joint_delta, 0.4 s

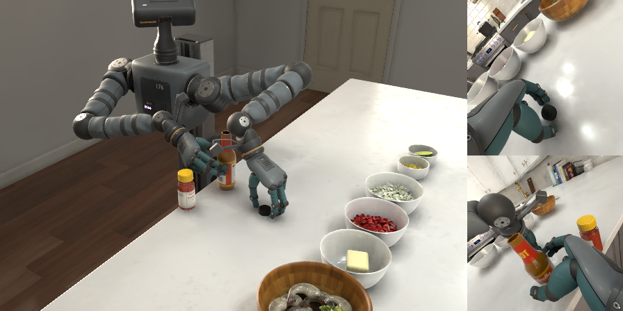R joints 71 -12 -86 103 -154 45 -56, 233 342 80, -44 79 -42, 87 49 0, 69, tips 15 4 124, 24 89 125, 6 88 125, -10 40 66, -22 39 59. L joints 41 117 -51 124 65 -79 102, 278 500 15, 0 0 -100, -18 -98 0, 45, tips 15 -17 124, 24 -77 126, 6 -77 126, -10 -40 66, -22 -40 59. Torso joints 663. Camera 1147 967 684, -74 -48 -47, -54 84 0

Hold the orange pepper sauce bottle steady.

R499494500495498502501496t500504500i500497500m500497500r500500499l500500500 L500499501499501500499496t500497500i500504500m500503500r500500500l500500500
